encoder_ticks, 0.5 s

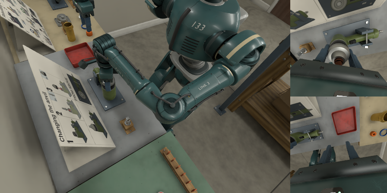R joints 110 69 -96 113 -78 99 -135, 396 -314 221, 0 0 -100, 1 -100 0, 45. L joints 78 5 -77 87 77 -101 51, 426 -50 118, 0 0 -100, -48 -88 0, 58. Torso joints 401. Base. Camera 602 387 737, -37 -40 -83, -83 54 11
3300,2829,958,3339,1156,3172,511,45,2932,2105,1169,3041,2926,900,2630,58,401,0,0,2048

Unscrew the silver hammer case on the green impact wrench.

3299,2829,957,3338,1155,3172,510,45,2925,2098,1180,3032,2915,888,3344,48,401,0,0,2048
